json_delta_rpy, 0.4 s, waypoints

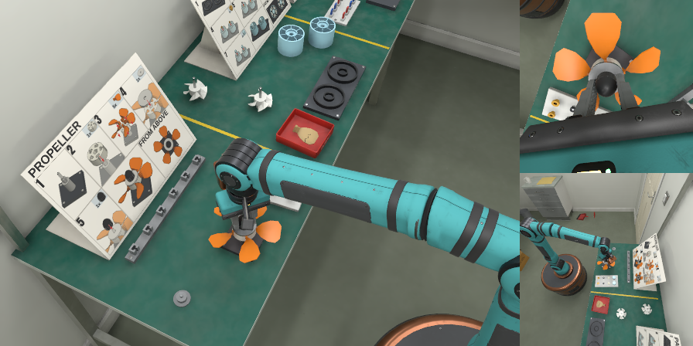R 700 0 895, -1 -1 -100, 64 77 -2, 31. Camera 395 512 1920, 27 -52 -81, -87 -49 2

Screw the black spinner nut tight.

{"arm": {"position": {"x": -0.1, "y": -0.3, "z": -0.2}, "rotation": {"roll": -0.3, "pitch": -0.6, "yaw": -44.7}, "grip": 0.24}}
